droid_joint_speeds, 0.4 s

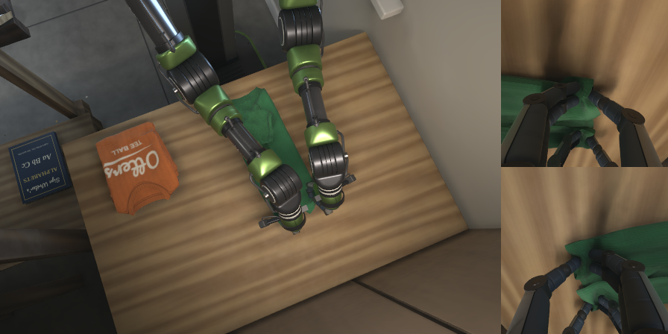R joints -12 42 57 -8 -59 -163, 763 -82 20, 0 5 -100, -100 4 0, 11, tips 0 -14 146, 12 14 146, -12 14 147. L joints -17 44 53 -10 -58 -160, 756 19 19, 0 -5 -100, 100 -1 0, 12, tips 0 14 146, 12 -15 146, -12 -14 147. Torso joints 542. Base. Camera 754 -197 973, -18 8 -98, 44 90 0

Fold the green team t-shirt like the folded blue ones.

[0.00, -0.04, 0.07, 0.00, -0.03, 0.00, 1.00, 0.000, 0.014, 0.000, 0.000, -0.011, 0.002, 0.000, -0.014, 0.000, -0.01, -0.04, 0.08, 0.00, -0.04, 0.00, 1.00, 0.000, -0.016, 0.000, 0.000, 0.015, 0.002, 0.000, 0.013, 0.000, 0.000, 0.000, 0.000, 0.000]
